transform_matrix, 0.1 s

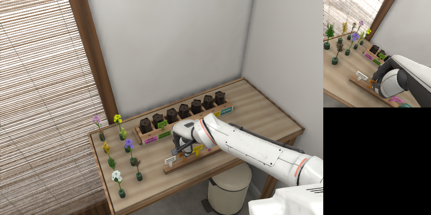R 491 133 95, 2 0 -100, 100 7 2, 0, tips 22 56 176, 34 75 178, 9 75 177, -14 57 89, -30 56 80. Base. Camera -80 356 918, 70 -19 -68, -33 -94 -8
matrix: -0.075 0.997 0.018 0.491 0.997 0.075 0.003 0.133 0.002 0.018 -1.000 0.095; gripper: 0.000; thumb: 0.022 0.056 0.176; index: 0.034 0.075 0.178; middle: 0.009 0.075 0.177; ring: -0.014 0.057 0.089; little: -0.030 0.056 0.080
base: 0.000 0.000 0.000

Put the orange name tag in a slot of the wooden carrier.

matrix: -0.075 0.997 0.018 0.491 0.997 0.075 0.003 0.133 0.002 0.018 -1.000 0.108; thumb: 0.023 0.066 0.172; index: 0.033 0.071 0.177; middle: 0.009 0.070 0.176; ring: -0.014 0.057 0.085; little: -0.029 0.057 0.077
